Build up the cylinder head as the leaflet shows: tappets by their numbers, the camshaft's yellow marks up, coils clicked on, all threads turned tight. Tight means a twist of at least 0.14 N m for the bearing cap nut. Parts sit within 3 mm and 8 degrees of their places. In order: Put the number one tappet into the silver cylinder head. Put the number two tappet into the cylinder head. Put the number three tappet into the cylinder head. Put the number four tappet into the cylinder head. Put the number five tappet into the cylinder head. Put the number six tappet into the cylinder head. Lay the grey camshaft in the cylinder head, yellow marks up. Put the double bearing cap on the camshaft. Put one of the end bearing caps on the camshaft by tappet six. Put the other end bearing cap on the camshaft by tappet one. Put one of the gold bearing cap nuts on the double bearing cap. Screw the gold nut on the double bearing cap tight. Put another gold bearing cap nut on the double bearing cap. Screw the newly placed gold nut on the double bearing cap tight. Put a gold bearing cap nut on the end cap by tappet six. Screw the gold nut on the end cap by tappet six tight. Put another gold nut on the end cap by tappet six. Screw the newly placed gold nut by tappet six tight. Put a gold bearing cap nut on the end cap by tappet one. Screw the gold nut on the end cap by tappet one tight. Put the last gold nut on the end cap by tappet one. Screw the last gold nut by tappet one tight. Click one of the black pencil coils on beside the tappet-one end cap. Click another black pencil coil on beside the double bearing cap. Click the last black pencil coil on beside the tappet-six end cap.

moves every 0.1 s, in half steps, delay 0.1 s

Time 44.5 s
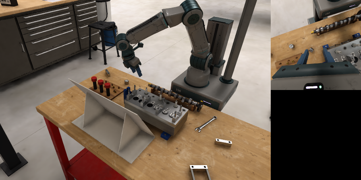C536 R502654502535592519554497416051e563565492

R501514504497574487500e457524500
R500514503490574485500e458522507
R500512503488574484500
R498512504488574484500
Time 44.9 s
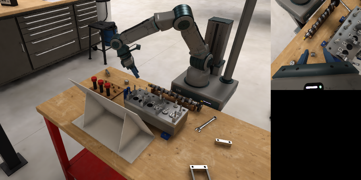C536 R503656503547588498508494400051e554570492

R496512501487574485500
R493512501487574485500
R493512504488574484500
R493512504490574485500e488502516
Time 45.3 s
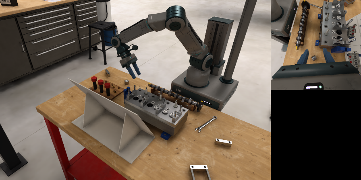C536 R502659504547580463452488413051e547572497

R490514504490574485500
R488520505490572485500
R487534509490572485500
R487552509488570486500
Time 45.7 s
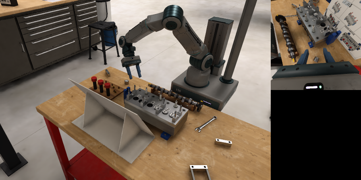C536 R499662505524570433409492459051e545572501

R490570506491556489500e467530499
R492578507495538491500e458542492
R495570504499520496500
R500552503500508500500
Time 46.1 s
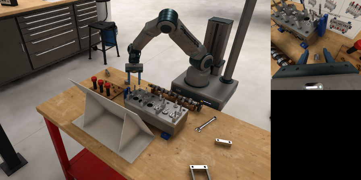C536 R497676506499564423400499500051e538578502

R500528500500504500500
hold
hold
hold
